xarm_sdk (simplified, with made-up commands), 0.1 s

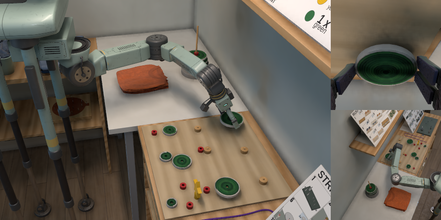R 826 -153 852, 45 9 -89, -20 98 0, 94. Base. Camera 450 -1233 1728, 8 80 -60, 99 -10 0
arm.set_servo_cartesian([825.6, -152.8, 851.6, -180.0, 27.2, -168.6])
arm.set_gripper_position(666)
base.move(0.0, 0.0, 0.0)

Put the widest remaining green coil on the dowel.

arm.set_servo_cartesian([823.4, -145.0, 888.8, -180.0, 27.2, -168.6])
arm.set_gripper_position(595)
base.move(0.1, 0.0, 0.0)
